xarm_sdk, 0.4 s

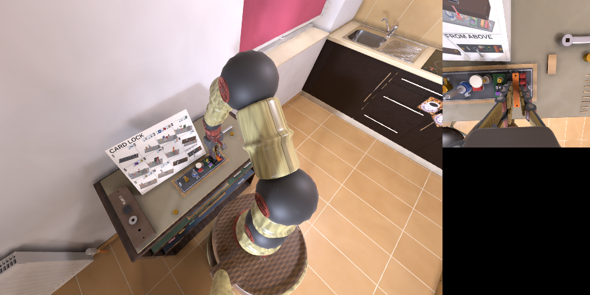R 475 -46 81, -1 0 -100, 22 -98 0, 13. Base. Camera 36 157 905, 47 -26 -84, -49 -87 0
arm.set_servo_cartesian([474.8, -46.5, 80.8, -179.8, 0.7, 12.5])
arm.set_gripper_position(83)
base.move(0.0, 0.0, 0.0)

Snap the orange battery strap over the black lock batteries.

arm.set_servo_cartesian([473.9, -46.7, 73.8, -179.7, 0.7, 12.5])
arm.set_gripper_position(42)
